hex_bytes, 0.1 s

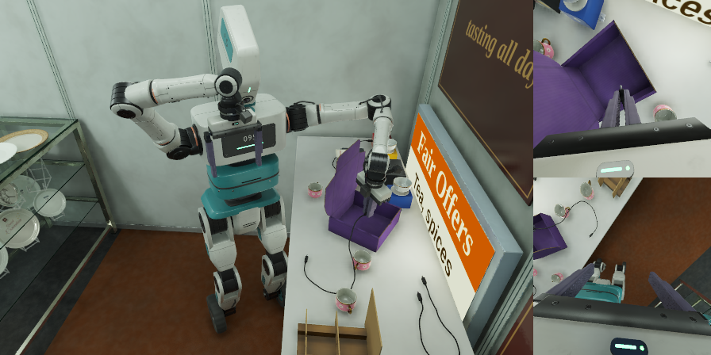R -106 591 910, 0 100 0, -92 0 -39, 128. L 352 895 1047, 5 98 21, 46 16 -87, 10. Base. Camera 1030, -2 57 82, 100 3 0

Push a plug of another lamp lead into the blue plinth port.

8008008008008008000008FE77C83083C84E895FFF800800800
